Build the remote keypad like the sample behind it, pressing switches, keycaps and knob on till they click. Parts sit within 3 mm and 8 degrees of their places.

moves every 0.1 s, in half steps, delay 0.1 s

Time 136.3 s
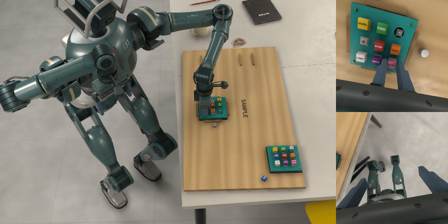C550 R438779490501600500425501433110e367738466 L516859545500600501499501400021e539787615

L500460500497500499500
L500466500
L500474500
L500486500
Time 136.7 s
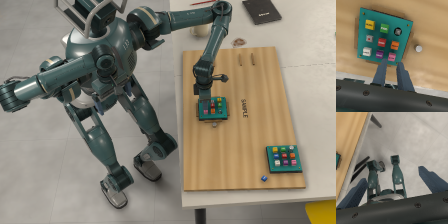C550 R438779490501600500425501433110e367738466 L516850545500600500500500400021e538784616

hold
L500500500
hold
B500500501
B501499506
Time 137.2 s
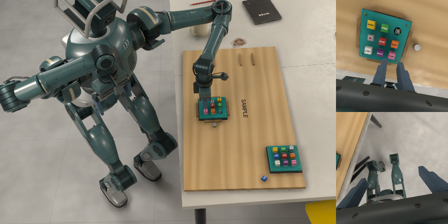C550 R438779490501600500426501433110e367738466 L516849545500600500500500400021e538784616

B502497515
B505495526
B507493537
B509492547
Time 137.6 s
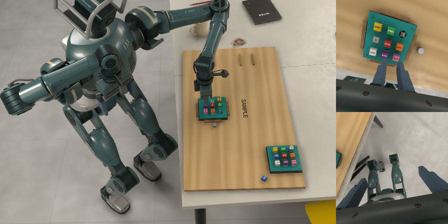C550 R444779489501600500431501428110e375738460 L518849550500600500507500400021e535784623

B510491555
B511490563
B513488570
B514487574
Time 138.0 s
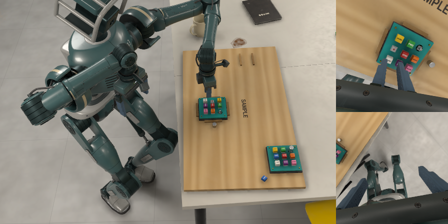C550 R459779490501600500445501416110e397738449 L521849564500600500525500403021e524784638

B514487577
B514487578
B515487579
B515487577
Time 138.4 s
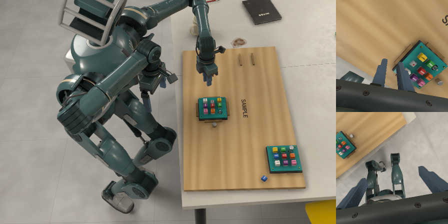C550 R477779496501600501467501406110e427738441 L520849581500600500548500412021e505784655

B514488573
B513489568
B511490563
B510491556
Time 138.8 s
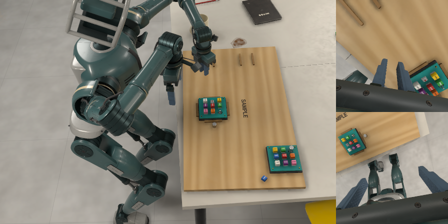C550 R493779504500600501487501401110e455738440 L517849597500600500565500424021e487784665

B508492547
B507493537
B505495526
B503497515
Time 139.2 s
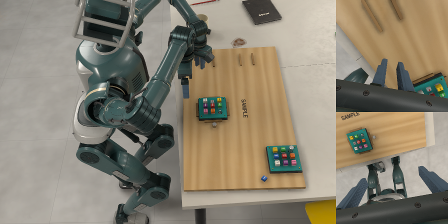C550 R501779510500600501499501400110e471738442 L513849605500600500573500432021e475784669

hold
hold
R516520487500504500460 L485496521 B500500500
R535542474500508500460 L470492547
